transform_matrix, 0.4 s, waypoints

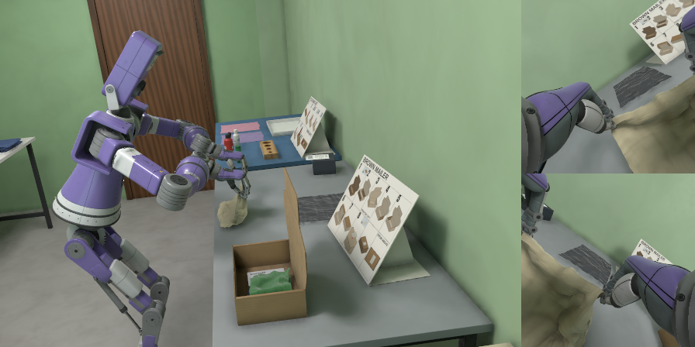R 502 -69 125, 31 0 -95, 95 1 31, 0, tips 16 40 125, 23 51 126, 8 49 126, -13 47 122. L 506 122 137, 30 0 -95, -95 -1 -30, 0, tips 18 -41 125, 23 -53 126, 8 -48 126, -12 -47 122. Base. Camera 492 -1744 779, 5 94 -33, 99 -8 -9
right matrix: -0.006 0.951 0.310 0.502 1.000 0.005 0.002 -0.069 0.000 0.310 -0.951 0.125; gripper: 0.000; thumb: 0.016 0.040 0.125; index: 0.023 0.051 0.126; middle: 0.008 0.049 0.126; ring: -0.013 0.047 0.122
left matrix: 0.010 -0.953 0.303 0.506 -1.000 -0.009 0.004 0.122 -0.001 -0.303 -0.953 0.137; gripper: 0.000; thumb: 0.018 -0.041 0.125; index: 0.023 -0.053 0.126; middle: 0.008 -0.048 0.126; ring: -0.012 -0.047 0.122
base: 0.000 0.000 0.000

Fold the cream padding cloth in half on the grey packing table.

right matrix: -0.005 0.950 0.311 0.504 1.000 0.004 0.002 -0.070 0.001 0.311 -0.950 0.123; thumb: 0.019 0.074 0.108; index: 0.019 0.032 0.117; middle: 0.005 0.038 0.120
left matrix: 0.009 -0.949 0.315 0.508 -1.000 -0.008 0.006 0.121 -0.004 -0.315 -0.949 0.135; thumb: 0.019 -0.075 0.108; index: 0.019 -0.032 0.117; middle: 0.005 -0.038 0.121; ring: -0.012 -0.048 0.122
